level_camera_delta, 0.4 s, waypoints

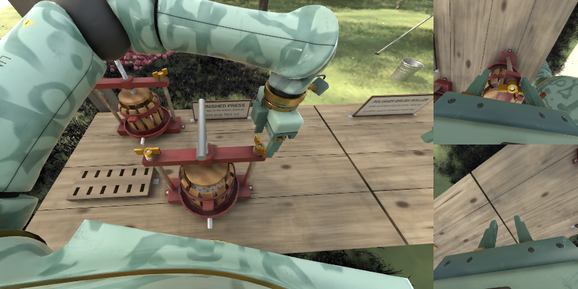R 525 271 215, -1 100 0, -97 0 23, 36. L 119 297 229, 0 100 0, 13 0 -99, 68. Base. Head 9 54. Camera 1395, 0 81 59, 100 0 0

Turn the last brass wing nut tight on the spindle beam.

R500500500 L493500482500500500501 B500500500 E499500
